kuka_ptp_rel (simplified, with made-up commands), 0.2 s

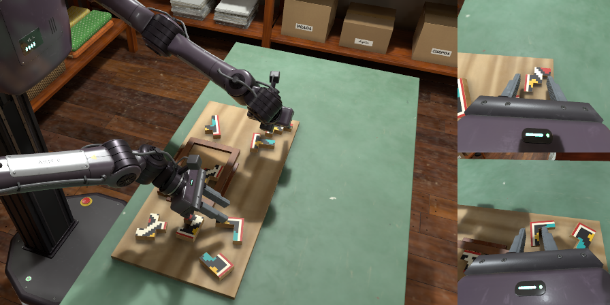R joints 73 47 -102 100 -16 -38 -78, 628 -129 884, 75 18 -63, 24 -97 0, 33. L joints 56 4 -45 42 -5 -104 -65, 660 219 885, 2 67 -74, 100 -3 0, 55. Torso joints 738. Base. Camera 829 -714 1668, -22 68 -70, 95 32 2

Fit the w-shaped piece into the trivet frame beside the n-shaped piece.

L: PTP_REL {A1 -0.34, A2 0.08, A3 -0.32, A4 -1.99, A5 0.06, A6 2.29, A7 0.32}
